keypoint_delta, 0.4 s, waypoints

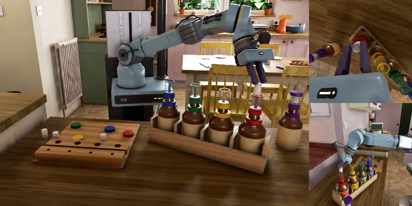R 291 194 722, 22 82 -53, -92 -1 -40, 19. Base. Camera 464, 0 35 94, 100 -1 0

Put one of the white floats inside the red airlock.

R501517499495500498503500501 B500500500
